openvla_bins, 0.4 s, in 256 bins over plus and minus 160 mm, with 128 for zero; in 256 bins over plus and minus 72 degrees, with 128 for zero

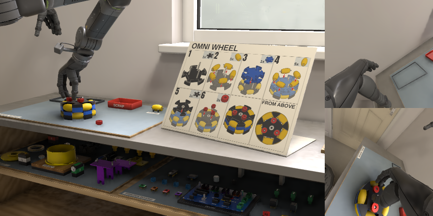R -318 -45 1457, 0 98 22, -72 -15 68, 33, tips 15 23 125, 24 71 125, 6 71 126, -10 40 66, -21 39 59. L -441 -292 1644, 1 98 22, -48 20 -86, 96, tips 15 12 123, 21 -106 124, 4 -106 125, -13 -107 122, -28 -104 102. Base. Camera 361, -1 -98 -22

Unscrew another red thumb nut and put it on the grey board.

128 130 128 128 128 128 66 128 134 128 128 123 128 128 124 128 128 128 128 128 128 128 128 128 128 128 128 128 255 128 128 128 128 128 128 128 128 128 128 128 128 128 128 128 128 128 128
